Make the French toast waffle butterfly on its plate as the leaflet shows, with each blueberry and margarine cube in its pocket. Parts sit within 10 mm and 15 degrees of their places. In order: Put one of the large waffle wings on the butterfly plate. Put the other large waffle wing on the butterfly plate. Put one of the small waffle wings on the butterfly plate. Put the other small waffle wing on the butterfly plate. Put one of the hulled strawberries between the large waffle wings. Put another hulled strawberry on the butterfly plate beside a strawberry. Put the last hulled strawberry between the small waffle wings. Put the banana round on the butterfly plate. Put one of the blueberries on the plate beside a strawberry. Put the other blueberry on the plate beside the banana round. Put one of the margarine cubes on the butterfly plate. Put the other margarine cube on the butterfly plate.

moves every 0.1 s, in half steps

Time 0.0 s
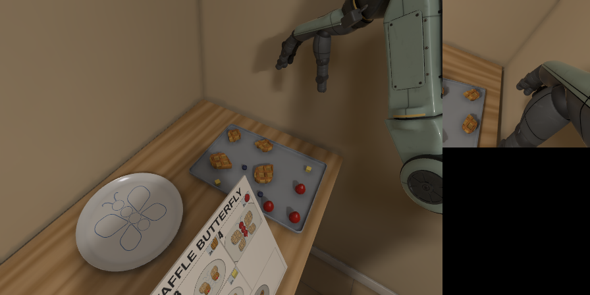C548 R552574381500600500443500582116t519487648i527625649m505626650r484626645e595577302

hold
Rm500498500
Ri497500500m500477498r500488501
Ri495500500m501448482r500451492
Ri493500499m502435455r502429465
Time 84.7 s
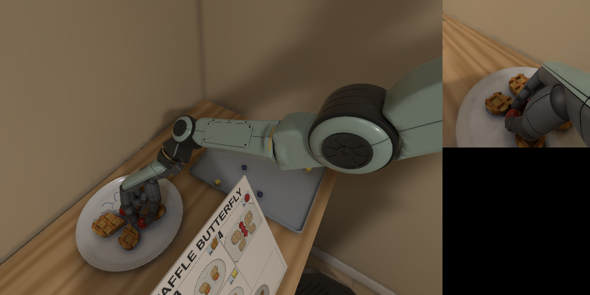C548 R449640313497585447400500506005t519540649i521575650m508553580r487550571e545552306

Rt500499500i500501500m500500501
Rm500500501
Rt500499500i500501500
Rt500499500i500501500
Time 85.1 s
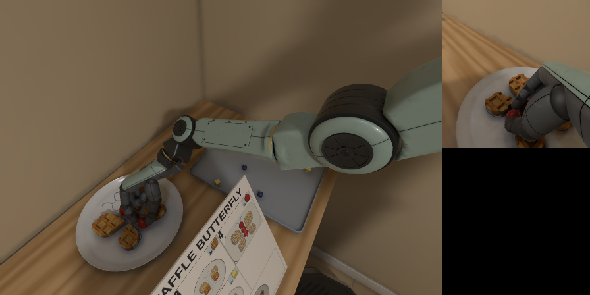C548 R449640313497585447400500506007t519539649i521577650m508553581r487550571e545552306

Rt500497500i499503500
Rt500495500m500500501r500500501
Rm500499504r500499505
Ri500500499r500499506
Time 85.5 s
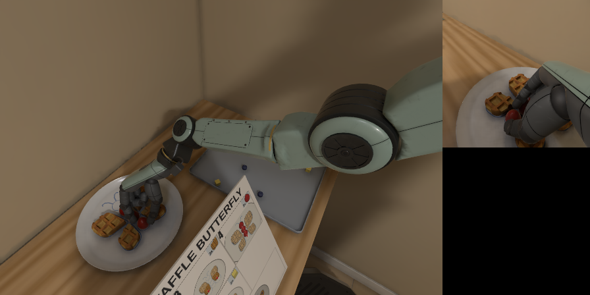C548 R449640313497585447400500506013t519534649i520579650m509552583r487549574e545552306

Ri500499500m500499504
hold
R500496500m499500503r500500502
R500482500r500500502
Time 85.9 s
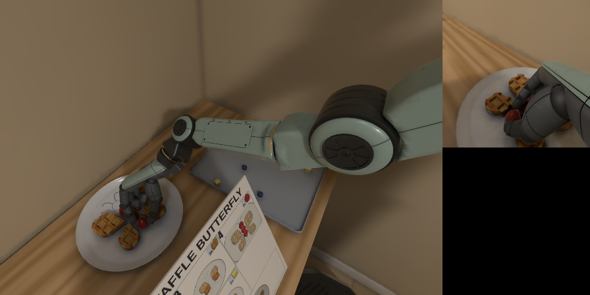C548 R449639313497585447400500506012t519534649i520579650m508551587r487549578e545553305

R500468500503498500500m500501502
R506458503506490500500m500501502r500500501
R514454509508480500500
R528462526514470500500
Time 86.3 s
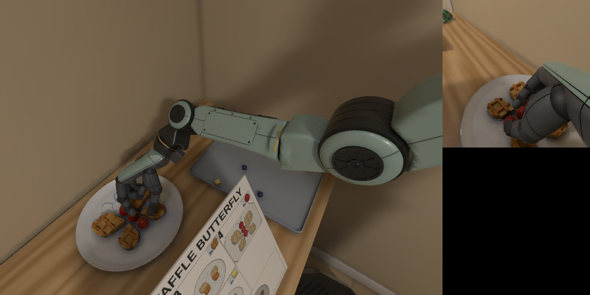C548 R450631314500587451400499498013t519534649i520579650m508552589r487549579e549556303

R543476539520460501500
R551486548523454503500
R555490550525452506500
R559492548525452509500
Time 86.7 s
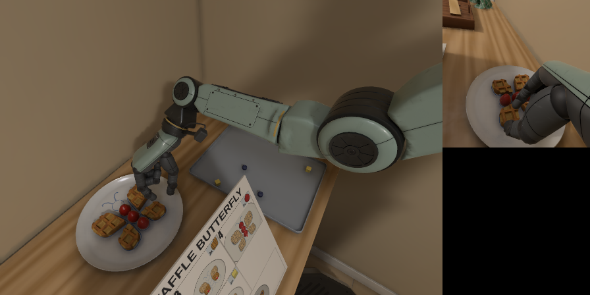C548 R461627325510595469406499466013t519534649i520579650m508552589r487549579e550555308

R565496546524452511500
R567498541522452512500
R573498536521450513500
R576500528519450515500
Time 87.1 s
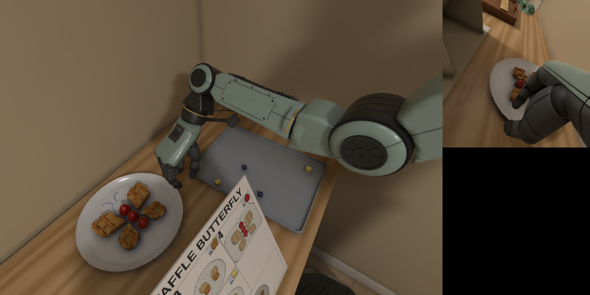C548 R476626335508599490424499435013t519534649i520579650m508552589r487549579e556558309

R579502522519452518500
R580502515515452519500
R582502508512452519500
R581504504511450520500
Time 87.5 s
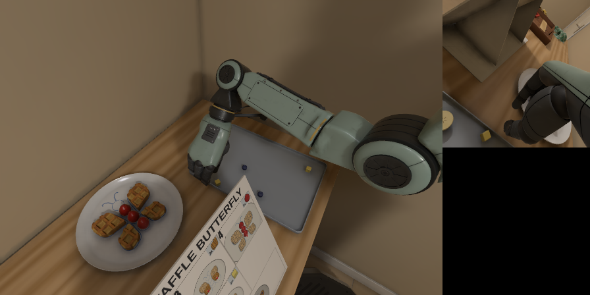C548 R496626339491599504457500410013t519534649i520579650m508552589r487549579e567564305

R581508501509450521500
R578508498506454521500
R575510498504456521500
R564514500502462517500
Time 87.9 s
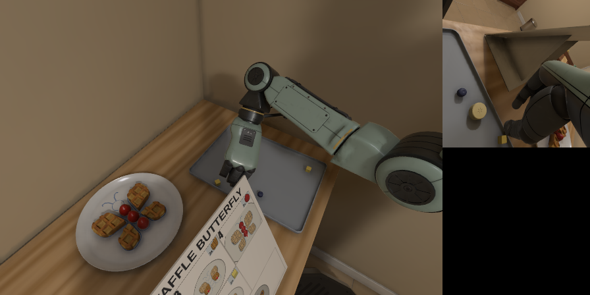C548 R510628338474596504487500401013t519534649i520579650m508552589r487549579e577569300

R550516500500468514500
R531518501500474511500
R517520500500482508500
R507512499500490503500
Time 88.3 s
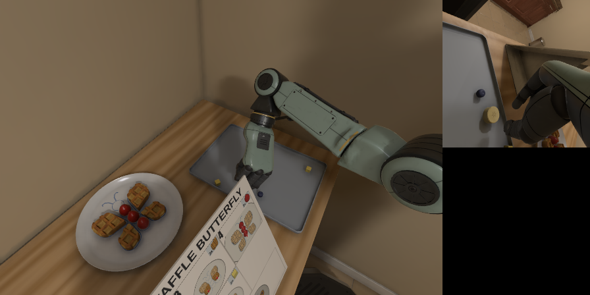C548 R517631338464593498506500400013t519534649i520579650m508552589r487549579e580569299

hold
R500500500
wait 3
Rt500497500i499502500
Rt500494500i499506500
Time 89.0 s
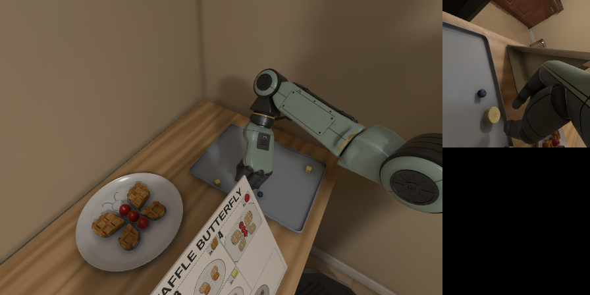C548 R518632338464593497508500400013t519534649i520579650m508552589r487549579e580569300

Rt500493500i499507500
hold
hold
hold
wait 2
